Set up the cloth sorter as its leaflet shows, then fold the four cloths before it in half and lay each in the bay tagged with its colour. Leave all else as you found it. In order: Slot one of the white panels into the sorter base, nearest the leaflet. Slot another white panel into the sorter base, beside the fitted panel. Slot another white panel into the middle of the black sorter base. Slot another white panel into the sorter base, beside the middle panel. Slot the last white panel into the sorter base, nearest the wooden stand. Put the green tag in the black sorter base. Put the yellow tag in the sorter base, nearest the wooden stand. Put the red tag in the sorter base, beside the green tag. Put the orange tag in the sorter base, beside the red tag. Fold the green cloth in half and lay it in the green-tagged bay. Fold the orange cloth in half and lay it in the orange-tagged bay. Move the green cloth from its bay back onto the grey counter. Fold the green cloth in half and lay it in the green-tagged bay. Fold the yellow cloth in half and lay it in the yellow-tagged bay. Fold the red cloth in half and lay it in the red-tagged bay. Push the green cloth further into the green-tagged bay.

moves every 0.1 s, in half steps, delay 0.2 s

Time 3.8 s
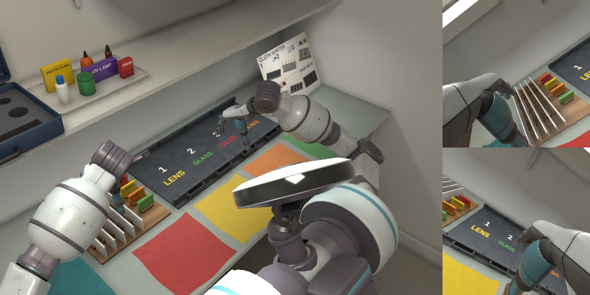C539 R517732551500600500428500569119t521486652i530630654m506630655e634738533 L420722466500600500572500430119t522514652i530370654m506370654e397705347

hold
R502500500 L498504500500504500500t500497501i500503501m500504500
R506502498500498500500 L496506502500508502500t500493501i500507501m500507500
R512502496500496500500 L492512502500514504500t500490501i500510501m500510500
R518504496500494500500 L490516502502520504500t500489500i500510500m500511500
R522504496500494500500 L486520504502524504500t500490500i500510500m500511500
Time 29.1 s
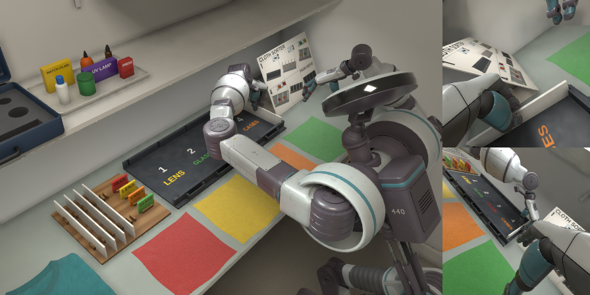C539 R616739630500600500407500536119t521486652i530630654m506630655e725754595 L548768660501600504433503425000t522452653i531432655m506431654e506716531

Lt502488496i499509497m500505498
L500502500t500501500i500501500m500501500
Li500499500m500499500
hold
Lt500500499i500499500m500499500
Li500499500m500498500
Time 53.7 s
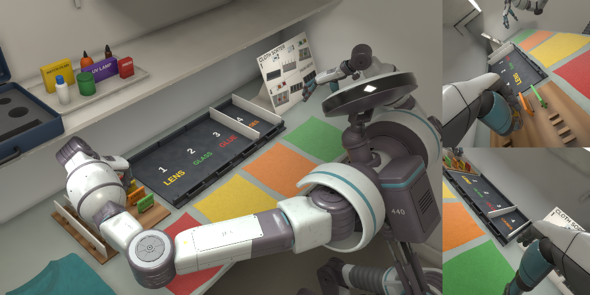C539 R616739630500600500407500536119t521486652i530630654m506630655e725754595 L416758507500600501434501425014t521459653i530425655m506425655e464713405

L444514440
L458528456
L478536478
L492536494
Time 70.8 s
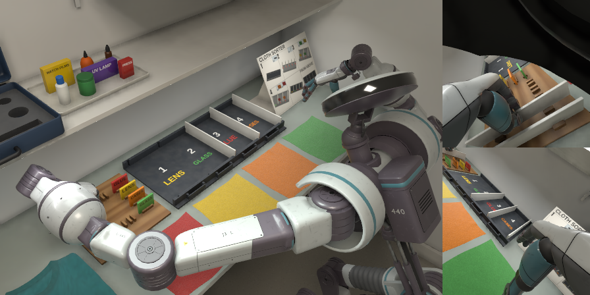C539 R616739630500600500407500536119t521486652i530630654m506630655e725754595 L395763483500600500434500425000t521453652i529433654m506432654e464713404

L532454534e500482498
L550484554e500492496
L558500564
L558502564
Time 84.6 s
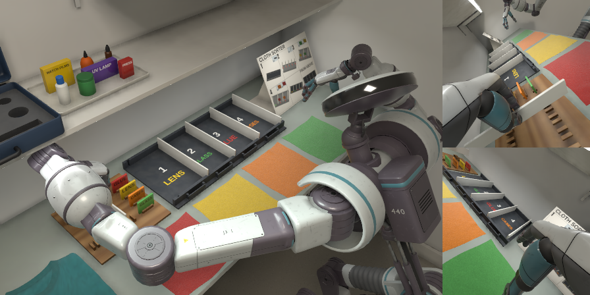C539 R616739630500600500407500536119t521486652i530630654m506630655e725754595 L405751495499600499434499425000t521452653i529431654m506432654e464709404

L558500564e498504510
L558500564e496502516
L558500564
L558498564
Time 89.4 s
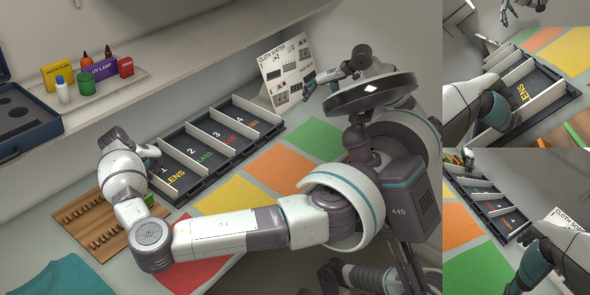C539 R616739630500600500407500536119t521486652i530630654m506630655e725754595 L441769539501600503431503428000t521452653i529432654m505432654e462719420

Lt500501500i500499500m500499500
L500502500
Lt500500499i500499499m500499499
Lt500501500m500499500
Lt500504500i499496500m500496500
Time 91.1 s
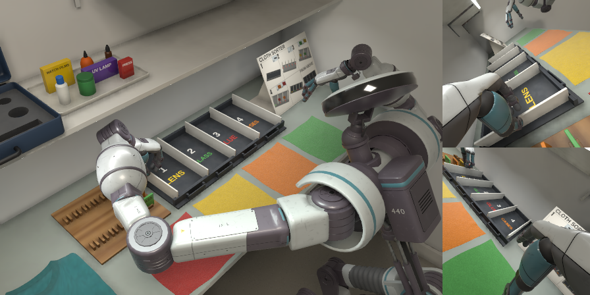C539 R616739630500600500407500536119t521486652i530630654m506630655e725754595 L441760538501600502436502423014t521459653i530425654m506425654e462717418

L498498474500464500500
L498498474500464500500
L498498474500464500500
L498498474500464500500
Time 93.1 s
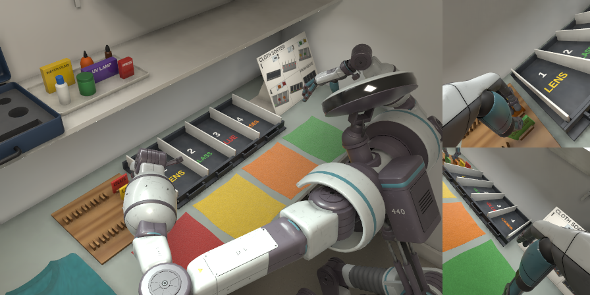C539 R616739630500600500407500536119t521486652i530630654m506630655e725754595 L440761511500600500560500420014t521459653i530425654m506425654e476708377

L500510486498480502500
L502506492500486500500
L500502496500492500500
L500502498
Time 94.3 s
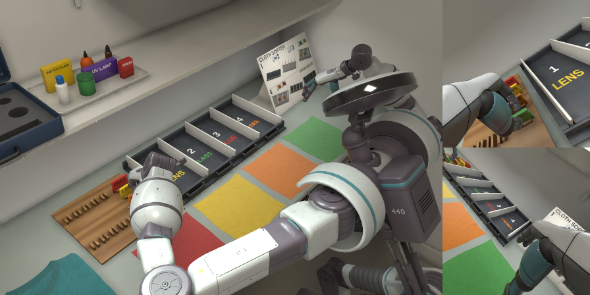C539 R616739630500600500407500536119t521486652i530630654m506630655e725754595 L440766508500600500575500434014t521459653i530425655m506425654e477709375

L498510500
hold
hold
hold
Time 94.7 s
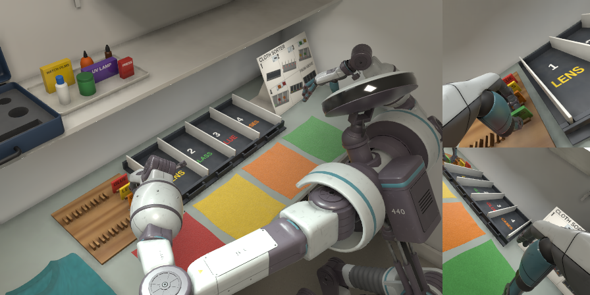C539 R616739630500600500407500536119t521486652i530630654m506630655e725754595 L439769508500600500575500434014t521459653i530425655m506425654e477709376

Lt501497500i500503500m500502500
Lt501496500i500505500m500504500
hold
Lt500497500i500505500m500504500
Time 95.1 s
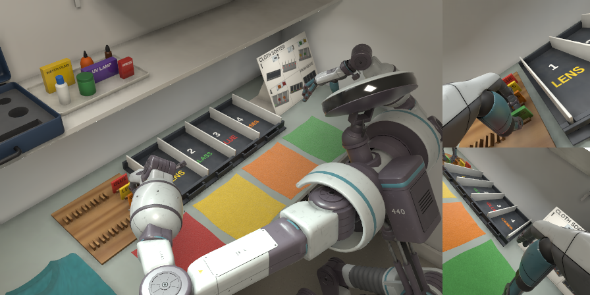C539 R616739630500600500407500536119t521486652i530630654m506630655e725754595 L439768508500600500575500434012t521458653i530426655m506426654e477709375

Lt500497500i500505500m500504500
Lt500501500i500501500m500504500
Lt501492498i500505498m500501499
Lt502482493i499510495m500503497
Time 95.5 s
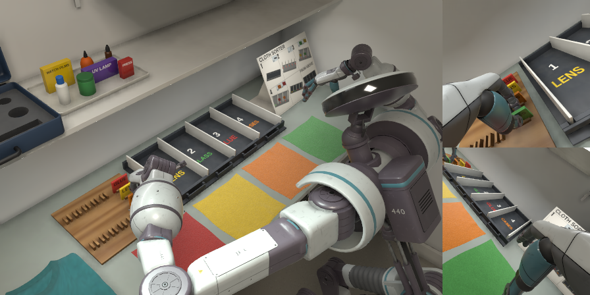C539 R616739630500600500407500536119t521486652i530630654m506630655e725754595 L439768508500600500575501434005t521456653i530431655m506430654e477709375

Lt503474490i499515493m500505496
Lm500507497
Li500516494
hold
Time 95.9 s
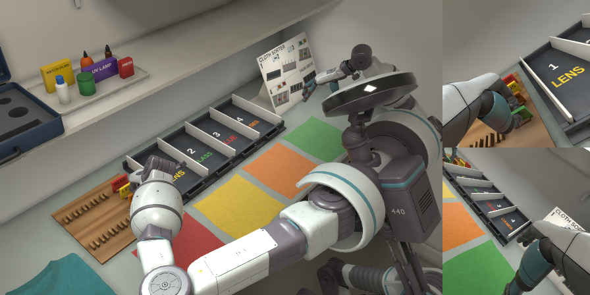C539 R616739630500600500407500536119t521486652i530630654m506630655e725754595 L439769508500600500575500434002t521453652i529431654m506430653e477709375

hold
hold
L502496500
L502490500
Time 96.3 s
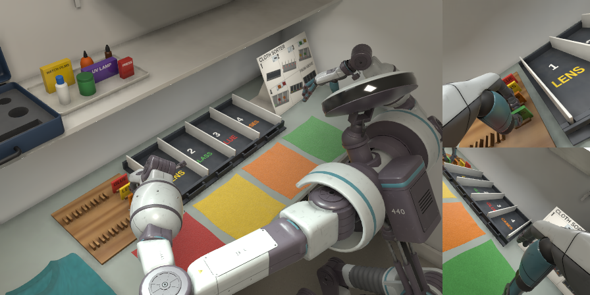C539 R616739630500600500407500536119t521486652i530630654m506630655e725754595 L439768508500600500575501434002t522454652i530431654m505430654e477709375

L500484500
L502480498
L510472496
L522464492
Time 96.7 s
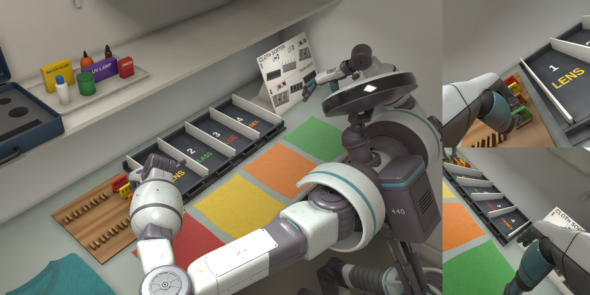C539 R616739630500600500407500536119t521486652i530630654m506630655e725754595 L440766508500600500575501434002t522454652i530431654m505430654e477709375

L544470486
L566482478
L576490474
L578490478
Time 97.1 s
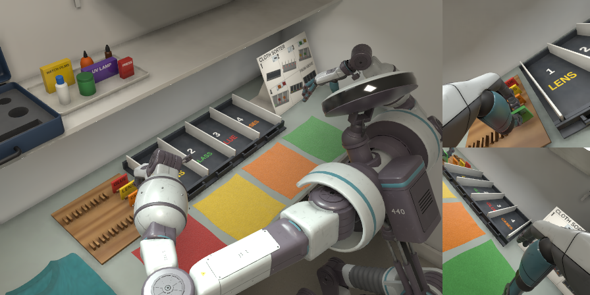C539 R616739630500600500407500536119t521486652i530630654m506630655e725754595 L446760506499600500575501434002t522454652i530431654m505430654e478708373

L576494498
L572496522e484500524
L564500544e468500554
L558500556e462508570
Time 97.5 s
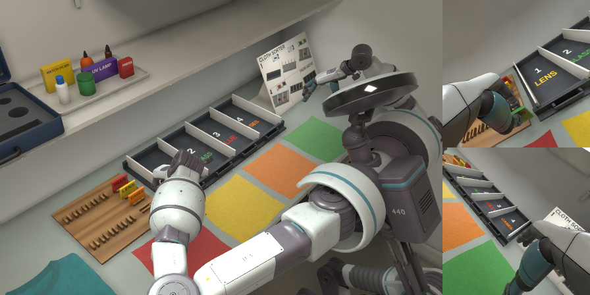C539 R616739630500600500407500536119t521486652i530630654m506630655e725754595 L463758503499600501575501434002t522454652i530431654m505430654e481707369

L556502562e458512576
L556502562
L554502560
L554498562m501508496
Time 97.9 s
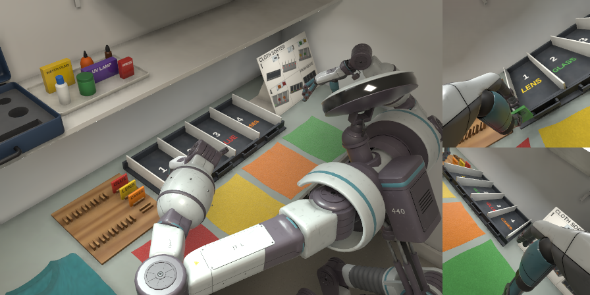C539 R616739630500600500407500536119t521486652i530630654m506630655e725754595 L475759516500600500575501434002t522454652i530431654m505430654e473708382

L556502562
L556502562
L556500562e477504596
L554500560500502500500e483502596
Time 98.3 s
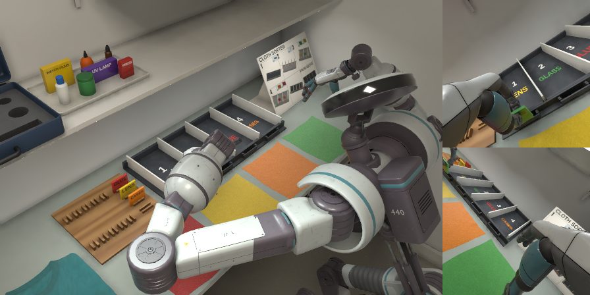C539 R616739630500600500407500536119t521486652i530630654m506630655e725754596 L486759529500600500575500434002t522454652i530432654m506430654e465711401

L556500560e487504600
L556504560e489510598
L554502564e493508600
L550504562e499508598
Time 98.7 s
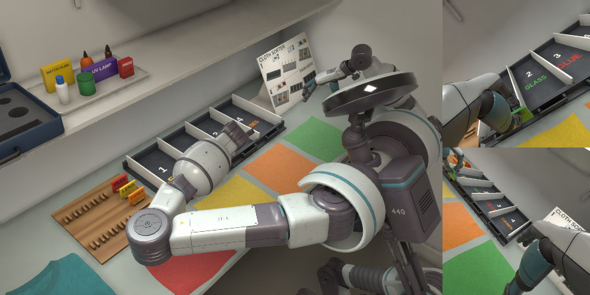C539 R616739630500600500407500536119t521486652i530630654m506630655e725754595 L498759542500600500575500434002t522454652i530432654m506430654e461712421

L544506556e503508588
L534508548e504508568
L526508538e506506554
L516506526
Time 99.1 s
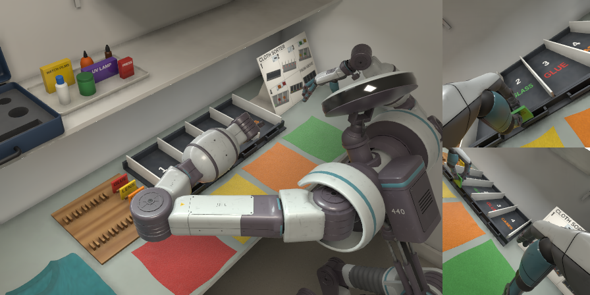C539 R616739630500600500407500536119t521486652i530630654m506630655e725754595 L507760555500600500575500434002t522454652i530432654m506430654e460714442

L508502514
L502502504
hold
hold
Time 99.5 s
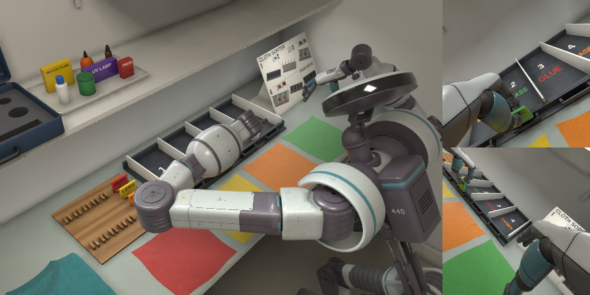C539 R616739630500600500407500536119t521486652i530630654m506630655e725754595 L510761560500600500575500434002t522454652i530432654m506430654e461715450

L502502498504498504500
L504504496508496506500
L504506498
L500506500502500502500
L498508502
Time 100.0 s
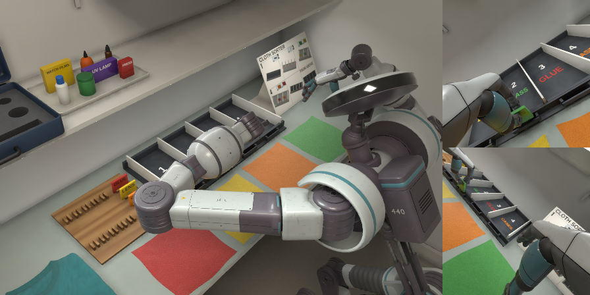C539 R616739630500600500407500536119t521486652i530630654m506630655e725754595 L510762560497600503576504435002t522454652i530432654m506430654e461716450

L498510502
L500510502
L500510500
hold
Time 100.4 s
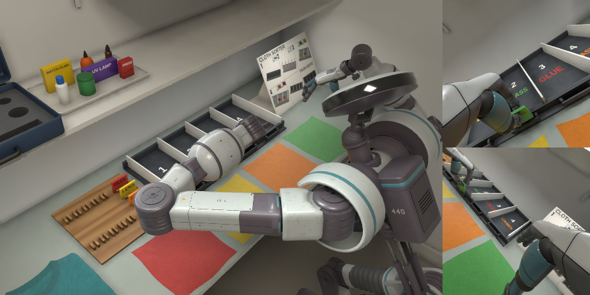C539 R616739630500600500407500536119t521486652i530630654m506630655e725754595 L510763560496600503576505435002t522454652i530432654m506430654e461717450

hold
hold
L502506500
L502512500
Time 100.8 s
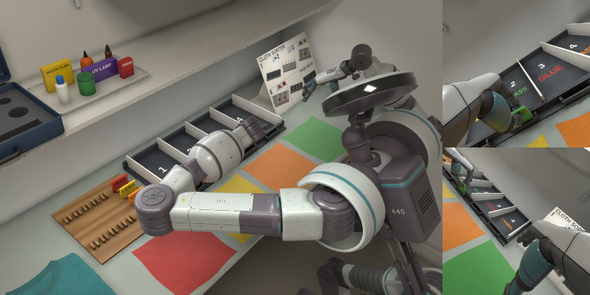C539 R616739630500600500407500536119t521486652i530630654m506630655e725754595 L510765560496600504576505435002t522454652i530432654m506430654e461718450

L500516500
L500514500t502478492i499516493
L500512500
L500510500
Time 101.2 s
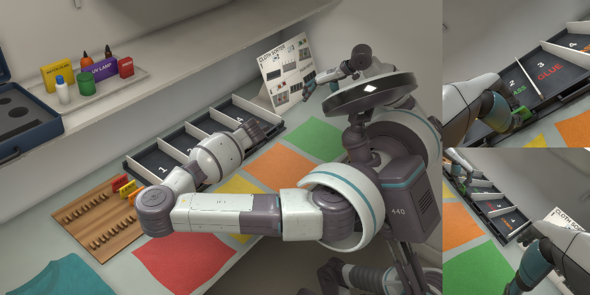C539 R616739630500600500407500536119t521486652i530630654m506630655e725754595 L510767560496600503576505435002t522454652i530432654m506430654e461719450

hold
hold
L500508500e500498500
L500514500
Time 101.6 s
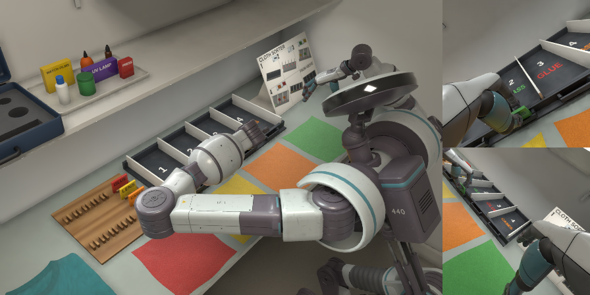C539 R616739630500600500407500536119t521486652i530630654m506630655e725754595 L510768560496600504576505435002t522454652i531432654m506430654e461720449

L500514498500500500500
hold
L500514500
hold
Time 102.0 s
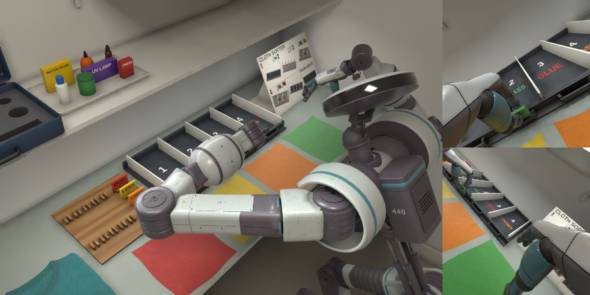C539 R616739630500600500407500536119t521486652i530630654m506630655e725754595 L510769560496600505576506435002t522454653i531432654m506430654e461720449

hold
L500508500t501488496i499508497m500504498
L500504500t500501500i500501500m500501500
L500502500i500499500m500499500
hold
Lt500499500i500498500m500498500
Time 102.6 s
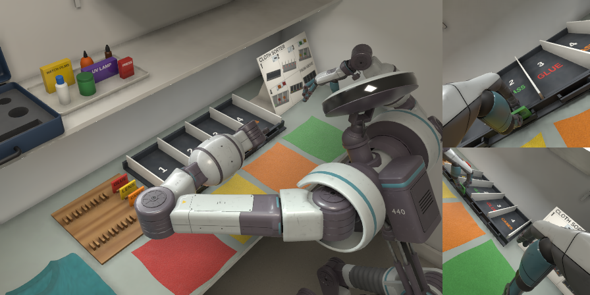C539 R616739630500600500407500536119t521486652i530630654m506630655e725754595 L510768560496600505576506435004t521455653i531432654m506430654e461720449

Lt500500499m500498500
Lt500502500i500496500m500497500
Lt500502499
Li500496500
L500494500
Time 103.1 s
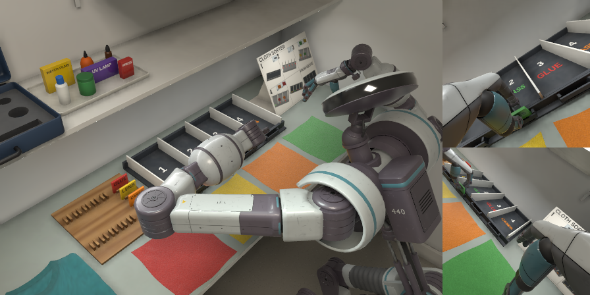C539 R616739630500600500407500536119t521486652i530630654m506630655e725754595 L511769560496600504576506435009t521458653i531430654m506427654e461720449

L500488500t500499500i501497501
L500482500t500500501i500498501
L498478500m500499501
L492464496e496472494
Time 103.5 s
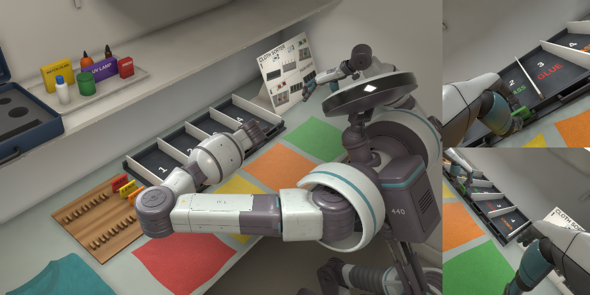C539 R616739630500600500407500536119t521486652i530630654m506630655e725754595 L510767560496600504576506435012t521458652i531426654m506426654e461720449

L478452492i499500500
L448462482m500499500
L418486469498500498500
L402500463e497490402
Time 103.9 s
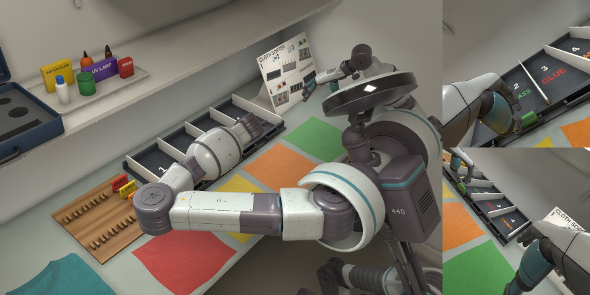C539 R616739630500600500407500536119t521486652i530630654m506630655e725754595 L507759559496600504576506435013t521459653i530425655m506425655e460715448

L400500463e501488404
L402498463e505492408
L404500463498500498500e507494416
L402500463e509490420
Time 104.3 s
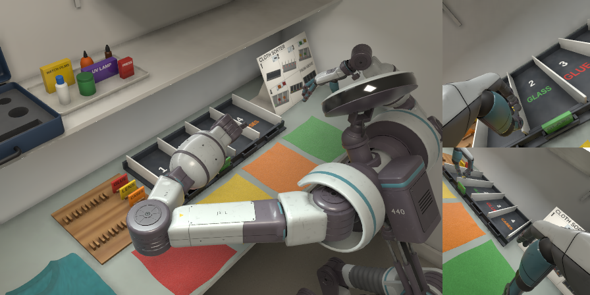C539 R616739630500600500407500536119t521486652i530630654m506630655e725754595 L487758551497600503576504435013t521459653i530425655m506425654e460712429

L402500463
L402500463500500500500
L402500463t500501500
L402500465500500500500
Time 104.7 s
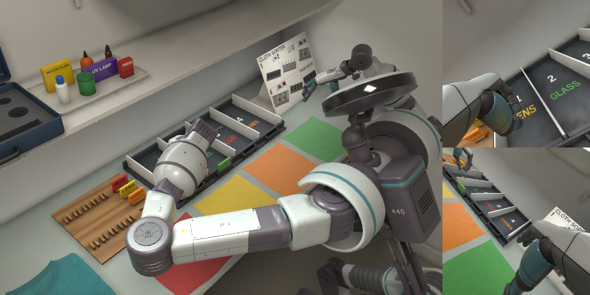C539 R616739630500600500407500536119t521486652i530630654m506630655e725754595 L467758543498600502576502434013t521459653i530425655m506425654e462711413

L402500465e512490454
L402500463498500500500
L402498463
L402500463500500498500
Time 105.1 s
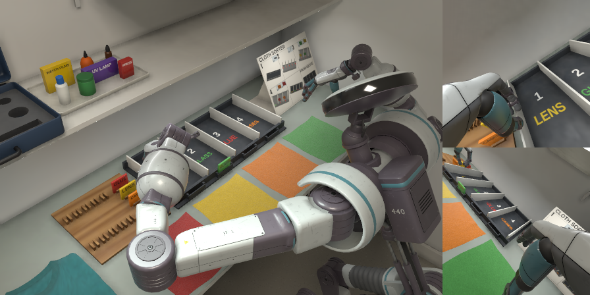C539 R616739630500600500407500536119t521486652i530630654m506630655e725754595 L446758534499600501575502434014t521460653i530425655m506425654e465710402

L406502465
L422514472500500500500e506500482
L442526480e504502488
L470532490e502502494
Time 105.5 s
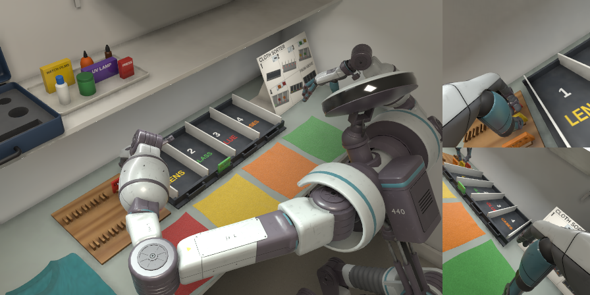C539 R616739630500600500407500536119t521486652i530630654m506630655e725754595 L426759526500600500575500434014t521460653i530425655m506425654e467710395

L490534496
L500528500
L502522500
L502516500
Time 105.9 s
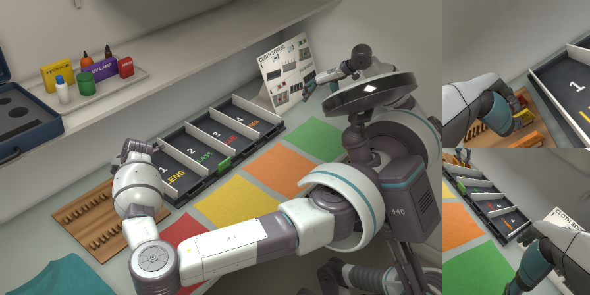C539 R616739630500600500407500536119t521486652i530630654m506630655e725754595 L421765524500600500575500434014t521460653i530425655m506425654e468710394

L500512500
L500506500
hold
L500500500
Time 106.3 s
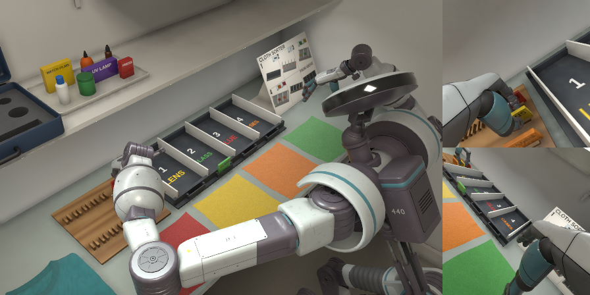C539 R616739630500600500407500536119t521486652i530630654m506630655e725754595 L421768524500600500575500434014t521460653i530425655m506425654e468712394

hold
Lt500499500i500502500m500502500
Lt500495500i500505500m500505500
hold
Lt500496500i500505500m500505500
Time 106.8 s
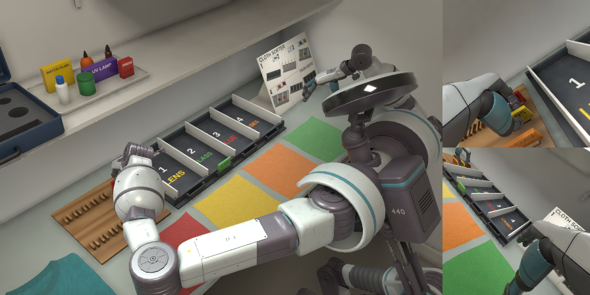C539 R616739630500600500407500536119t521486652i530630654m506630655e725754595 L421769524500600500575500434013t521459653i530426655m506426655e468712394

Lt500496500i500505500m500505500
Lt500499500i500501500m500501500
Lt501490496i500506497m500502498
Lt502480493i499511495m500505497
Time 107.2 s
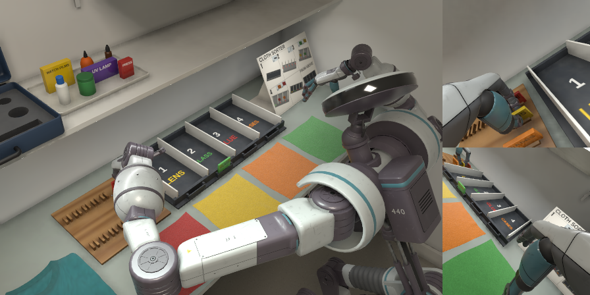C539 R616739630500600500407500536119t521486652i530630654m506630655e725754595 L421768524500600500575500434005t521456654i530431655m506431655e468712394

Lt503474490i499516493m500508496
Lt503476491
Lm501509496
hold
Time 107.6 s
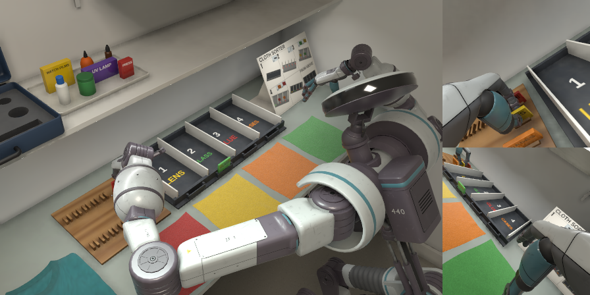C539 R616739630500600500407500536119t521486652i530630654m506630655e725754595 L421769524500600500575500434002t521454653i529431654m505430654e468712394

hold
L500496500
L500490500
L500484500
L500480500
L500464500
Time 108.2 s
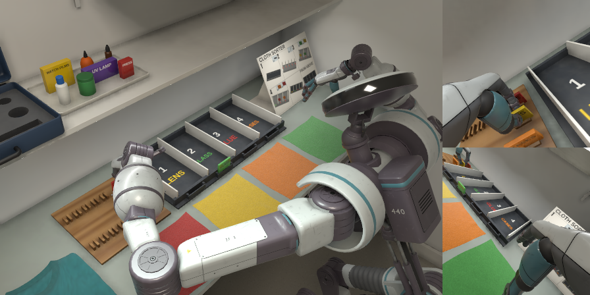C539 R616739630500600500407500536119t521486652i530630654m506630655e725754595 L421767524500600500575500434002t521454653i530431654m506431654e468712394

L502448500
L510436500
L522436502
L548458504e500484498
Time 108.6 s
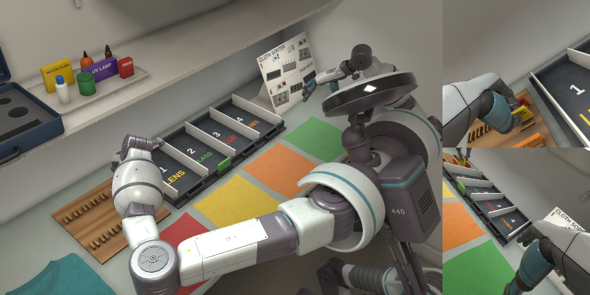C539 R616739630500600500407500536119t521486652i530630654m506630655e725754595 L421759524500600500575500434002t521454653i530431654m506431654e468710394

L572484504500500502500e502490494
L584500505e502496492
L586502505
L586502505502500500500
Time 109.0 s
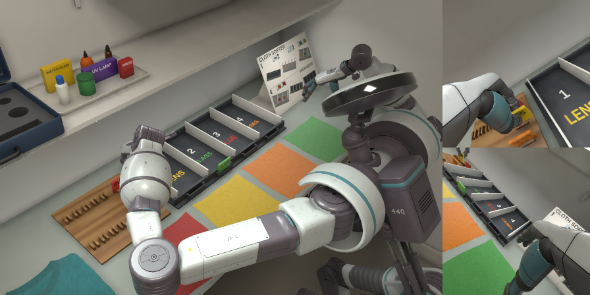C539 R616739630500600500407500536119t521486652i530630654m506630655e725754595 L433751525499600501575502434002t521454653i530431654m506431654e468707393

L586500507
L586502505500500500500
L586502507500500500500
L586502507e494498512
